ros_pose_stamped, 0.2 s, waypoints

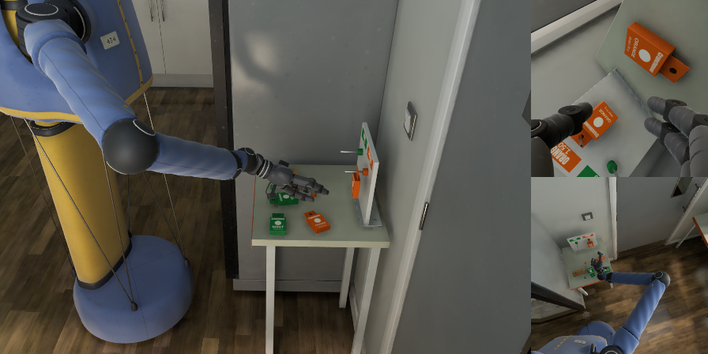R 855 -79 109, 85 24 -47, -52 54 -66, 69, tips 0 -47 177, 15 45 178, -15 45 178. Base. Camera 1073 -1338 1073, -24 78 -58, 95 30 0
pose: {position: {x: 0.8551, y: -0.0790, z: 0.1090}, orientation: {x: -0.455, y: 0.727, z: -0.143, w: 0.494}}
gripper: {position: 0.0694}
thumb: {thumb_x: 0.0000, thumb_y: -0.0469, thumb_z: 0.1767}
index: {index_x: 0.0152, index_y: 0.0451, index_z: 0.1783}
middle: {middle_x: -0.0152, middle_y: 0.0450, middle_z: 0.1784}
base: {forward: 0.0000, left: 0.0000, turn_left: 0.000}

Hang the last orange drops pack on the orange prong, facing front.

pose: {position: {x: 0.8547, y: -0.0886, z: 0.1026}, orientation: {x: -0.584, y: 0.677, z: -0.188, w: 0.406}}
gripper: {position: 0.0699}
index: {index_x: 0.0152, index_y: 0.0454, index_z: 0.1784}
middle: {middle_x: -0.0152, middle_y: 0.0452, middle_z: 0.1784}
base: {forward: 0.0000, left: -0.0001, turn_left: 0.000}
